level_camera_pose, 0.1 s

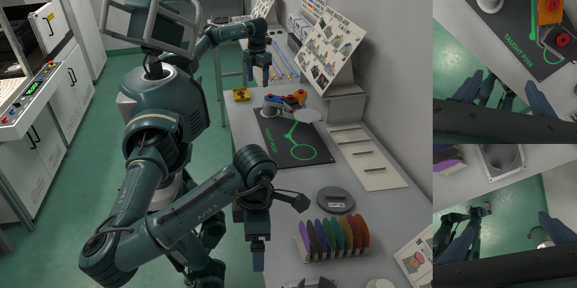R 36 573 417, 1 100 0, -4 0 -100, 110. L 116 572 1164, 1 100 0, 63 -1 -78, 73. Base. Camera 837, -5 60 80, 100 9 0
R509643354501600500496500400110 L529643541501600500563499422073 B500500500

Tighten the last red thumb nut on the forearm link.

L525643540500600500568500427080
